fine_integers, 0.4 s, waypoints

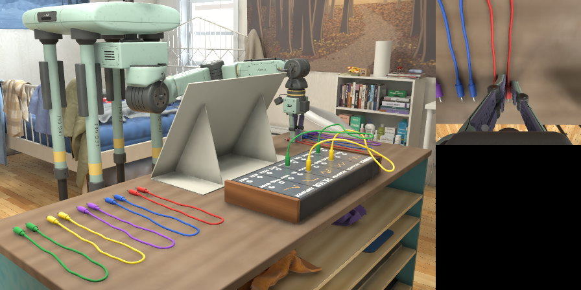R 563 387 18, 0 0 -100, 0 -100 0, 11. Base. Camera 1338 -927 368, -64 73 -24, 76 65 0
56296,38680,1809,-31390,43,31,1101,0,0,0

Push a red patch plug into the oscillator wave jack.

56298,38674,5470,-31420,-918,-110,969,-14,21,0
